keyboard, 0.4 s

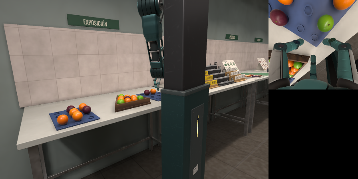R 197 223 1190, -14 99 7, 59 14 -80, 63, tips 0 -40 152, 35 20 152, -35 20 152. Base. Camera 323, -1 19 98, 100 4 0

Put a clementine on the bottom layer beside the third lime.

> d75 f4 w54 i2 q1 l2 x1
